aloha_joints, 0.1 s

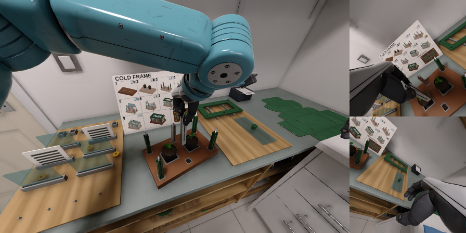R joints 133 95 -87 121 90 -85 23, 425 -428 1051, 0 0 -100, 100 6 0, 46, tips 15 16 124, 24 77 125, 6 77 125. L joints 141 4 -103 99 95 -98 122, 479 10 1049, 2 1 -100, -82 -58 -2, 3, tips 16 -33 124, 16 -58 126, 6 -45 62. Torso joints 205. Base. Head 6 37. Camera 199 8 1272, 79 8 -61, 10 -99 0
[2.468, 0.068, -1.792, 1.720, 1.666, -1.710, 2.136, 0.03, 0.016, -0.033, 0.124, 0.016, -0.058, 0.126, 0.006, -0.045, 0.062, 2.320, 1.661, -1.526, 2.109, 1.575, -1.485, 0.394, 0.48, 0.015, 0.016, 0.124, 0.024, 0.077, 0.125, 0.006, 0.077, 0.125, 0.205, 0.000, 0.000, 0.000, 0.101, 0.650]

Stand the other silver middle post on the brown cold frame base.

[2.380, -0.024, -1.782, 1.713, 1.616, -1.726, 2.250, 0.00, 0.018, -0.049, 0.119, 0.019, -0.042, 0.119, 0.006, -0.045, 0.062, 2.320, 1.659, -1.525, 2.108, 1.576, -1.485, 0.396, 0.48, 0.015, 0.016, 0.124, 0.024, 0.077, 0.125, 0.006, 0.078, 0.125, 0.205, 0.000, 0.000, 0.000, 0.103, 0.650]
